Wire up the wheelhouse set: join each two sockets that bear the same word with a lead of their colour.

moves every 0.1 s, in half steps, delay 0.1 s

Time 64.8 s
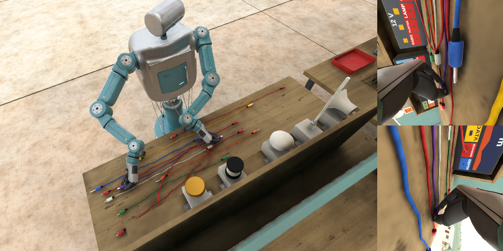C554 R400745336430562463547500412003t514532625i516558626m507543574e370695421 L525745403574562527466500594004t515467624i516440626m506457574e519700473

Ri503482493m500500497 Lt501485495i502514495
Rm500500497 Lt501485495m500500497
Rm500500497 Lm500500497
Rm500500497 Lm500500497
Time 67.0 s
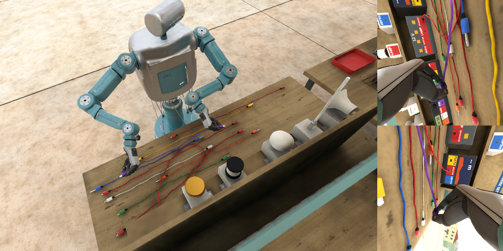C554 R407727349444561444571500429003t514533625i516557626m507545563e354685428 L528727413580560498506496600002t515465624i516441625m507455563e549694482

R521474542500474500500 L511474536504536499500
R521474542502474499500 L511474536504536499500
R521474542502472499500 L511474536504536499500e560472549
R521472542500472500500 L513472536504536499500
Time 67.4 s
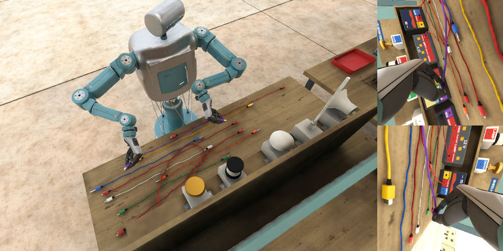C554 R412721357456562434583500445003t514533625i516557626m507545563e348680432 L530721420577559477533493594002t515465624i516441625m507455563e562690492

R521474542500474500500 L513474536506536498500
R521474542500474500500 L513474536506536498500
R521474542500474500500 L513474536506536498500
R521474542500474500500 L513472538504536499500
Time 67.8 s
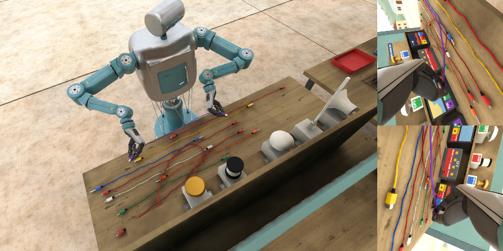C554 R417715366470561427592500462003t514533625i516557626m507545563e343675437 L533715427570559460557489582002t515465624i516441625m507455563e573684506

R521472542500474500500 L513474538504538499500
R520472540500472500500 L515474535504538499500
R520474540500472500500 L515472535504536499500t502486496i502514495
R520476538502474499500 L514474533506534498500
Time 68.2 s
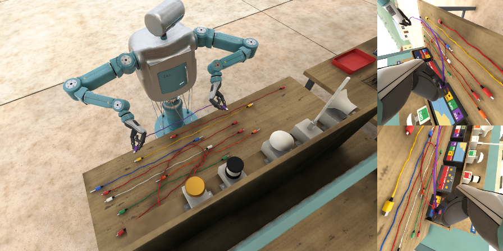C554 R422710375485561422598500481003t514533625i516557626m507545563e339671442 L535710435557560443577487563002t515465624i516441625m507455563e581678522

R517476537502476499500 L514476531506532498500
R514482527500482500500 L511482522504526499500
R510488518500488500500 L506488515502516499500
L504496507500508500500
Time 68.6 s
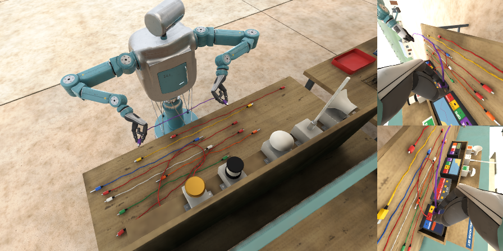C554 R426706381496561421600500495003t514533625i516557626m507545563e337668445 L536705440546561435587484547002t516465624i516441625m507455563e583673534

L501500502
hold
R500500500
hold
hold
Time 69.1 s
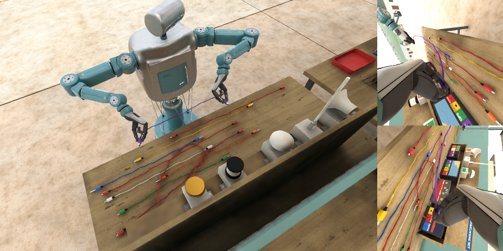C554 R426705381496562421600500495003t514533625i516557626m507545563e337668445 L536705440545561434587485546002t516465624i516441625m507455563e583673535

B501504500
B503510500
B505518500
B506526500
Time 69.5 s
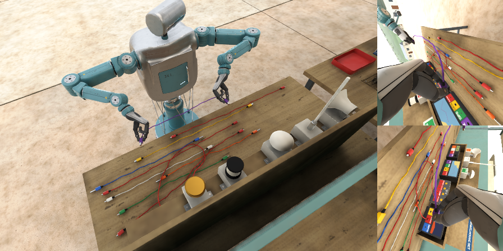C554 R430706382497562421600500495003t514533625i516557626m507545563e341668446 L540705441545561435587484546002t516465624i516441625m507455563e587673535

B507534500
B508541500
B510546500
B512551500
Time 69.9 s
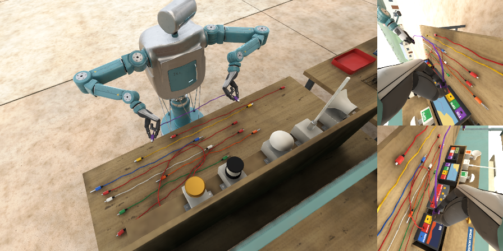C554 R447705387496562421600500495003t514533625i516557626m507545563e358668451 L557705446545560435587484546002t516465624i516441625m507455563e604673540

B513556500
B513561500
B514564500
B514566501
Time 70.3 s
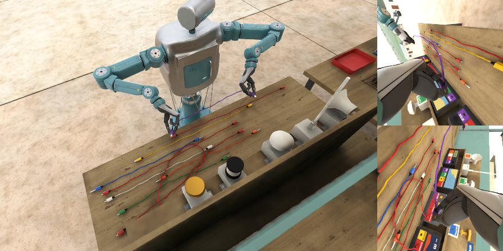C554 R473705394496561421600500495003t514533625i516557626m507545563e384668458 L583705453545561435587484546002t516465624i516441625m507455563e630673547

B515568501
B515569500
B515569500
B515568500
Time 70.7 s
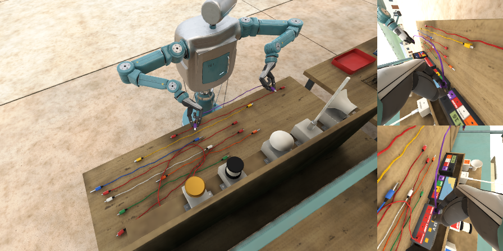C554 R503705402496562421600500495003t514533625i516557626m507545563e414668466 L613706461545561435587485546002t516465624i516441625m507455563e660673556

B515566500
B514564500
B513560500
B512556500
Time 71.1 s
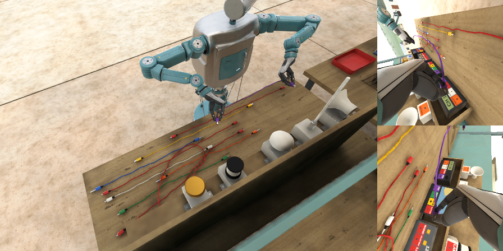C554 R531705410496561421600500495003t514533625i516557626m507545563e442668474 L642706469545561435587485546002t516465624i516441625m507455563e688673564

B511551500
B510545500
B509539500
B508533500
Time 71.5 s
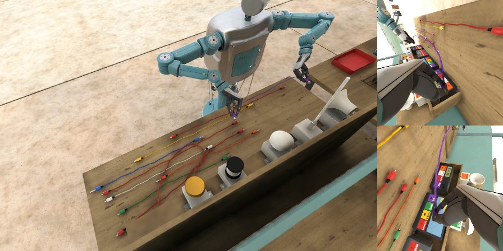C554 R551705416496561421600500495003t514533625i516557626m507545563e462668480 L662706474545561435587485546002t516465624i516441625m507455563e708673569

B506526500
B504518500
B502511500
hold
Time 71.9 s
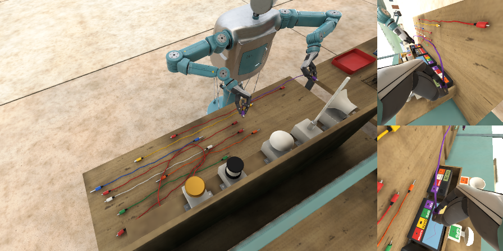C554 R560705418496561421600500495003t514533625i516557626m507545563e471668482 L670706477545561435587485546002t516465624i516441625m507455563e717673571

hold
hold
hold
hold
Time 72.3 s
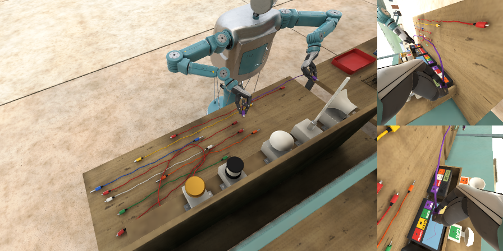C554 R559705418497562421600500495003t514533625i516557626m507545563e470668482 L670705477545561435587484546002t516465624i516441625m507455563e717673571

hold
hold
R502502499499498504500 L497500497
R505506496499496511500 L494502495501498498500
R510512493497492518500 L489506491503496495500
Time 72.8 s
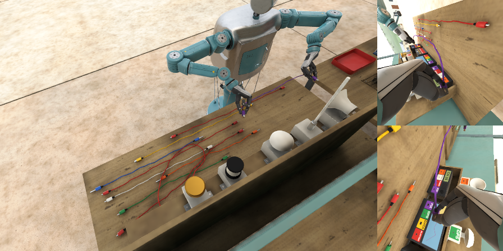C554 R560706418495561421600503497003t514533625i516557626m507545563e471669481 L670706476546560435587484547002t516465624i516441625m507455563e717673570

R514516490495490525500 L483508486505494494500
R516518489492488529500 L479508485507492494500
R516518489493486531500 L479506485507492494500
R516518489495486533500 L478506483505492494500
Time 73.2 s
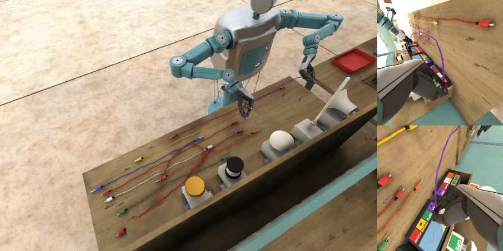C554 R563709415491556417597523505003t514533625i516557626m507545563e476674474 L666707473552561440584478550002t516465624i516441625m507455563e715674560

R516518489496486530500 L478508483504492493500
R516520489496486530500 L478508483506492492500
R516520489495484531500 L479506485507492494500
R516518489496484530500 L481506485505492494500
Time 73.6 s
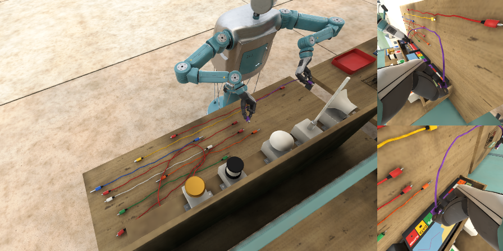C554 R566713413488550414588545514003t514533625i516557626m507545563e483678467 L662709470558560446579472554002t516465624i516441625m507455563e711674549

R516518489497486532500 L481508485504492493500
R517520487497488532500 L478508483506494492500
R517522487497488532500 L476508484507494494500
R517520487497488532500 L478508483505492494500
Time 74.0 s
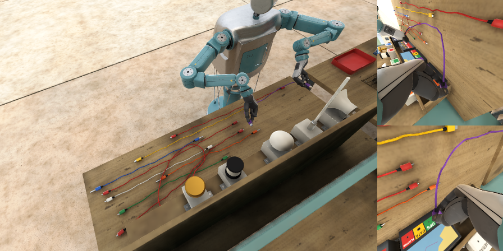C554 R569718410485545412573565521003t514533625i516557626m507545563e492682461 L658710467564559451575466557002t516465624i516441625m507455563e706674539

R517520489495488533500 L479508485505492494500
R517522489495488533500 L481508485505492494500
R517522487495490533500 L480508483506492492500
R519522486493490533500 L478508483506494492500
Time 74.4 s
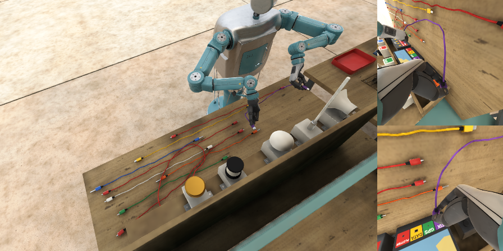C554 R573722407483538409554581524003t514533625i516557626m507545563e502685455 L654712464570558458569460560002t516465624i516441625m507455563e700674530

R519522486491492534500 L479508485505494494500
R515518487490494528500 L484506488503494495500
R513516488490496522500 L487504491503496495500
R512516486493496519500 L489504493503496497500
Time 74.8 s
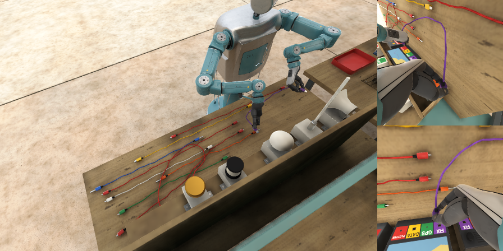C554 R576725404480528406534592520003t514533625i516557626m507545563e511687452 L650713461574556462565455561002t516465624i516441625m507455563e694674524

R514516483493496519500 L489504491503496497500
R522524470488494524500e547506488 L486506489503496497500e477492478
R530534454484494530500e563510488 L484506488505494494500
R535538444483494528500 L484506488505494494500
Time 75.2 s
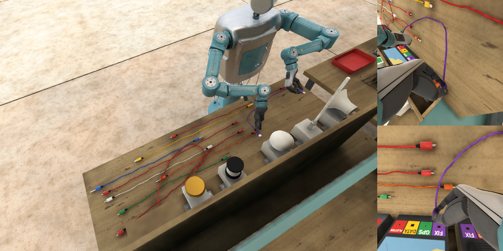C554 R581730398480516403516598513003t514533625i516557626m507545563e521689450 L647715459577555467561452562002t516465624i516441625m507455563e690673519

R533538444484494524500 L486504489503496495500
R527530457488496516500 L491504492501498498500
R519518473495498510500 L494502495
R509508487497498505500 L498500499500498500500
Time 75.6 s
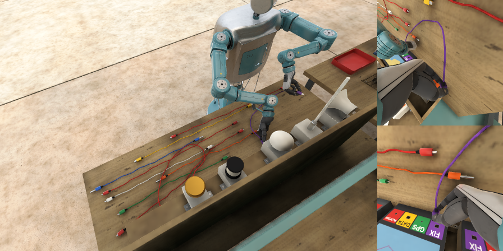C554 R587736388481505402503600504003t514533625i516557626m507545563e532692449 L645715457579554469559449563002t516465624i516441625m507455563e686673517

hold
hold
L500500500
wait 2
R501500502
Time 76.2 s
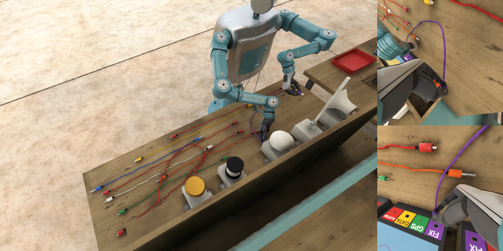C554 R587736388481504402502600504003t514533625i516557626m507545563e533692449 L645715458579554470558449563002t516465624i516441625m507455563e686673516

L501500502
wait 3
R502502493
R506502486
R512500476498498501500
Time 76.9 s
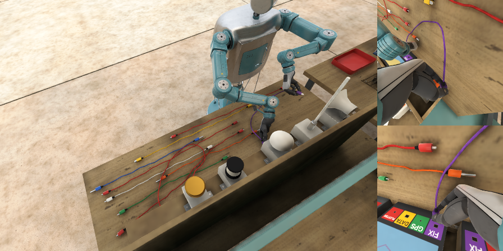C554 R587736387481504402502600504003t514533625i516557626m507545563e534692449 L645715458579554470558449563002t516465624i516441625m507455563e686673517

R516500470496496501500
R516500470
R515500473498498501500
R512500478
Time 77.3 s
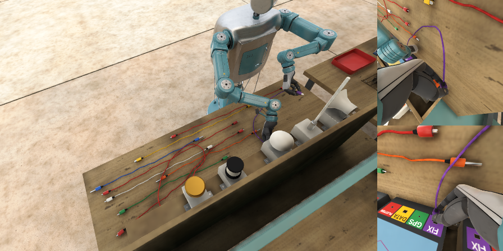C554 R590736381483502401502600502003t514533625i516557626m507545563e538692449 L645715458579554470558449563002t516465624i516441625m507455563e686673516

R509500483
R507500488
R506498492t501519494
hold
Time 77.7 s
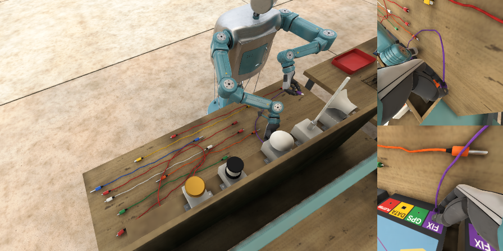C554 R592736378483502401502600502003t515533625i516557626m507545563e541692450 L645715458579553470558449563002t516465624i516441625m507455563e686673517

hold
hold
R500500494t502527489i505475488m500500501
R502500491t503534484i506468483
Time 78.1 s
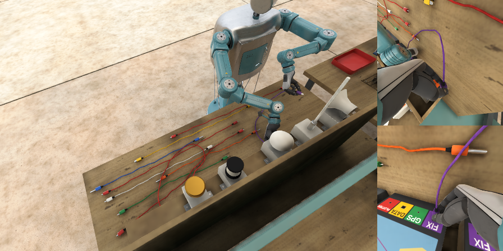C554 R592736378483502401502600502003t515533625i516557626m507545563e541692450 L645715458579553470558449563002t516465624i516441625m507455563e686673517

R503498489502500501500t503535484
R505498490i507467482m500500499
R505498488502500501500
R506498484504498501500 L499502498
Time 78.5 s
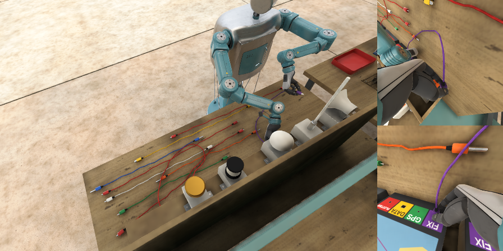C554 R593736377483503402501600503002t515534625i516557626m507545563e542692450 L645715458579553470558449563002t516465624i516441625m507455563e686673517

R508496483505498503500
R509496481
R508496479502500501500t504534484
R508496477504498501500
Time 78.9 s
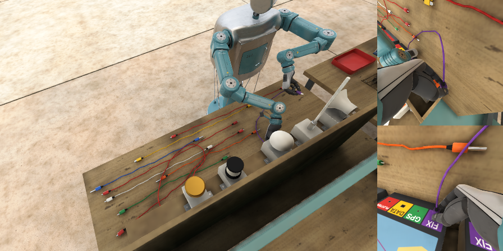C554 R593736376483506402499600506002t515534625i516557626m507545563e544692450 L645715458579553470558449563002t516465624i516441625m507455563e686673516

hold
R508494483500498500500
hold
hold
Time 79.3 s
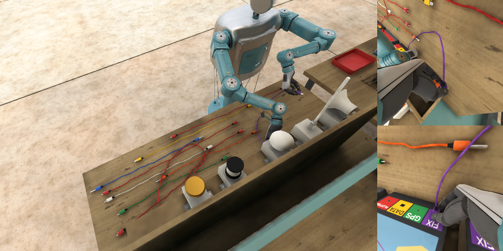C554 R593736376483508402498600508001t517535624i516558626m507545563e545691450 L645715458579553470558449563002t516465624i516441625m507455563e686673516

R503498491495498497500t501518494i503482493
R501502496490498495500t500499500i500499500
R499504498490500495500i500501500
R498502501493500496500t500499500i500501500 Lt500486495
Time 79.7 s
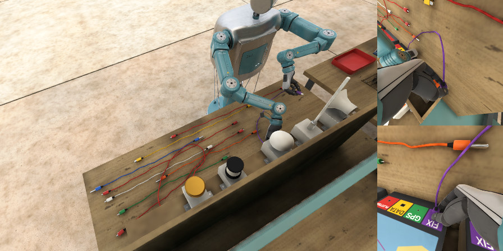C554 R593736376483504401500600504004t517533625i516559626m507545563e543692450 L645715458579553470558449563002t516465624i516441625m507455563e686673516

Rt500499500i500502500
R499502502499500498500t500498500i500502500
R499500511t499493499i499508499m500499504
R501498523i499506499
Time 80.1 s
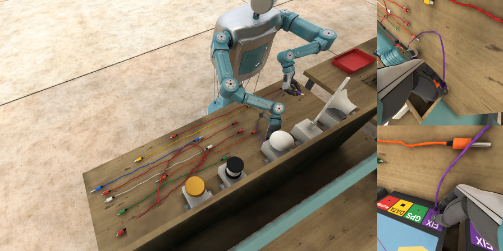C554 R593736376483502401502600502007t516531625i516561626m507545563e542693450 L645715458579554470558449563002t515465624i516441625m507455563e686673516

R499490540503500495500t499497500m499499508
R495480554505500490500i500501500
R484466559508500485500e446480493
R474452560510500478500i500499500m500500502
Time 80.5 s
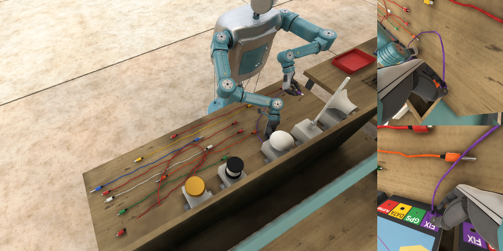C554 R593733385484506401507600505014t515526624i515567625m506543570e534691449 L645716458579554470558449563002t515465624i516441625m507455563e686673516

R466440560513502475500m500500502
R459432560515502473500m500500502
R456430561515502473500m500500502
R455432559515500473500m500500502
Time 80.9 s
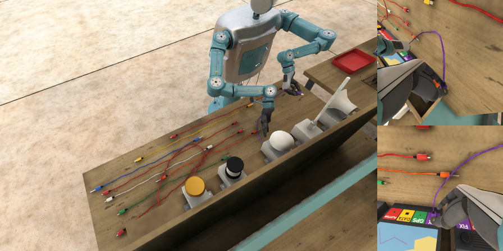C554 R585721398486518403525596514013t515527625i515567625m506543572e517685450 L645715458579554470558449563002t515465624i516441625m507455563e686673516

R454438557515500473500
R453446554514502471500
R454460547516502470500
R454472543516500470500
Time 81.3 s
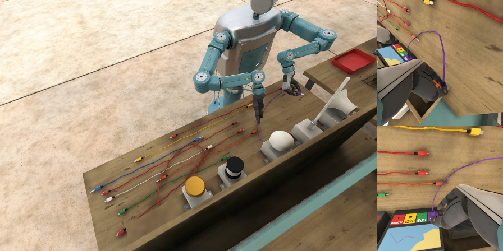C554 R576710411491531405544586524013t515527625i515567625m506543574e501680455 L645715458579554470558449563002t515465624i516441625m507455563e686673516

R453482539518500468500
R452488535518500468500
R451490533516500468500
R457492532514500471500
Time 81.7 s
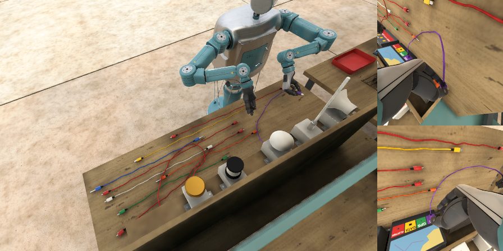C554 R566706419499544410562570534013t515527625i515567625m506543574e483675467 L645715458579554470558449563002t515465624i516441625m507455563e686673516

R468494524512500478500 Lt502486495
R479496515509500487500
R490498507505500494500
hold
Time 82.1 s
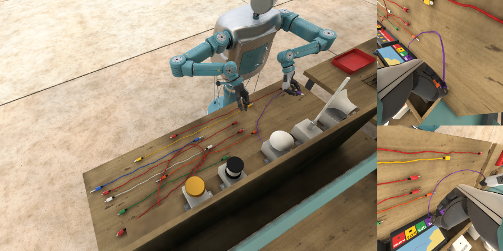C554 R560705424506550414572558538013t515527625i515567625m506543574e475670476 L645715458579554470558449563002t515465624i516441625m507455563e686673516

hold
hold
B500498500
B500492500
B500484500
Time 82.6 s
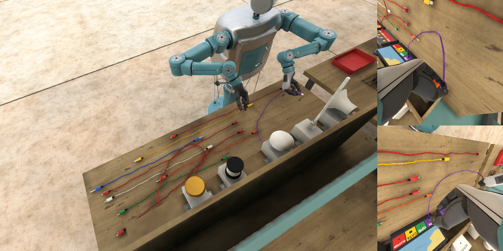C554 R559705424506550414572558539013t515527625i515567625m506543574e473670475 L645715458579554470558449563002t515465624i516441625m507455563e685673516

R497502497 B500475500
B500467500
B500460500
B500454500
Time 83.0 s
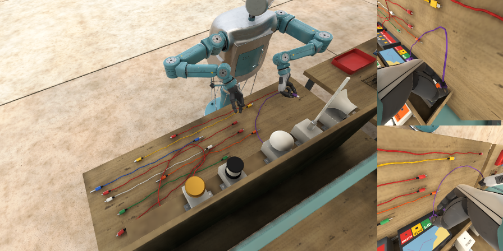C554 R549705418506550414572558539013t515527625i515567625m506543574e461670469 L634715452579554470558449563002t515465624i516441625m507455563e673673509

B500447500
B500442500
B500438500
B499435499
